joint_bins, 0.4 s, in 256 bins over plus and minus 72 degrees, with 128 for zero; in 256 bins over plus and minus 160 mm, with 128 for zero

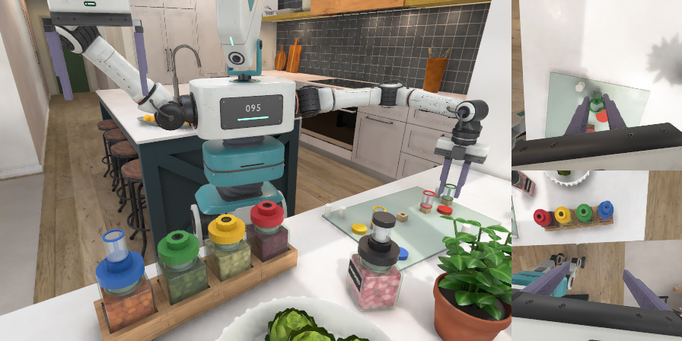R joints -5 136 35 81 -43 115 -161, 342 -376 408, 0 0 -100, 0 -100 0, 128. L joints 114 80 -115 80 -86 89 -65, 418 569 54, 0 0 -100, 89 45 0, 33. Torso joints 391. Base. Camera 1030 -312 500, -87 31 -39, 34 94 0

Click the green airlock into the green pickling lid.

128 128 128 128 128 128 128 255 130 128 130 128 128 132 128 45 128 128 128 128
